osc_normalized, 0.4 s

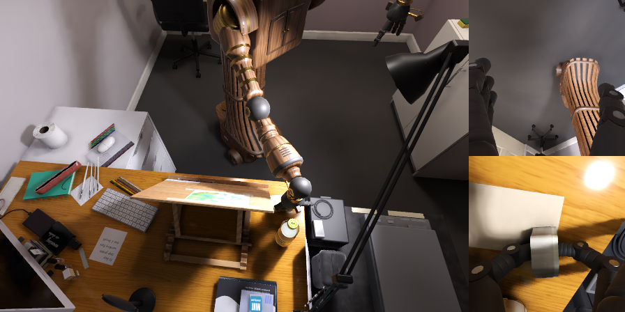R 669 -420 743, -6 3 -100, 37 93 0, 14, tips 0 -17 129, 23 103 129, 0 14 131, -23 103 129. L 434 370 1085, 0 0 -100, 0 -100 0, 126, tips 0 76 145, 23 -74 147, 0 -74 147, -23 -74 147. Camera 819 -799 1752, -42 31 -85, 63 78 -3

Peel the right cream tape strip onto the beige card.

[0.008, -0.004, 0.053, -0.019, -0.020, -0.002, 1.00, 0.000, 0.037, -0.015, 0.000, 0.000, 0.000, 0.000, -0.058, -0.016, 0.000, 0.000, 0.000, 0.000, 0.000, 0.000, 0.000, 0.000, 0.000, -1.00, 0.000, 0.000, 0.000, 0.000, 0.000, 0.000, 0.000, 0.000, 0.000, 0.000, 0.000, 0.000]
